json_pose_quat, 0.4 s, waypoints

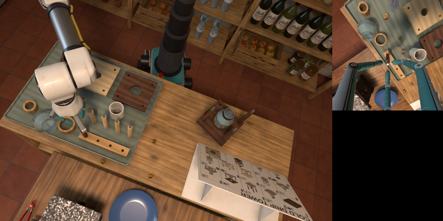R 657 -423 203, 0 0 -100, -11 99 0, 34, tips 0 -23 199, 20 11 200, -20 12 200. Base. Camera 952 -238 1037, -39 14 -91, 1 99 15
{"arm": {"position": [0.657, -0.423, 0.203], "rotation": [0.001, 0.054, -0.999, -0.002], "gripper": 0.034, "thumb": [0.000, -0.023, 0.199], "index": [0.020, 0.011, 0.200], "middle": [-0.020, 0.012, 0.200]}, "base": [0.000, 0.000, 0.000]}

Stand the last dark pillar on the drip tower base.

{"arm": {"position": [0.658, -0.421, 0.147], "middle": [-0.020, 0.011, 0.200]}}
